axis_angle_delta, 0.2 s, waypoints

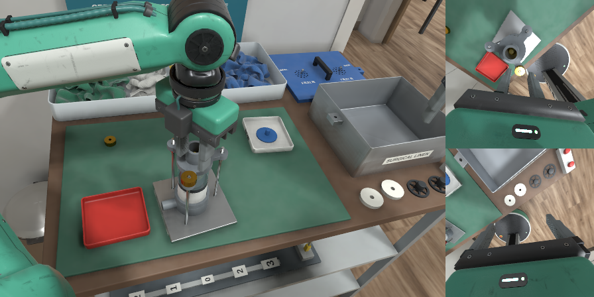R 570 -220 260, 0 0 -100, 0 -100 0, 110. L 416 237 215, 0 -1 -100, -51 -86 1, 35. Base. Camera 77 190 591, 70 1 -72, 13 -98 12

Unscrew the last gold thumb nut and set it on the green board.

right position: 0.1 0.0 0.0
left position: -0.8 0.0 -0.8; rotation: 0.04 0.07 -1.00 6.6
base: 0.0 0.0 0.0
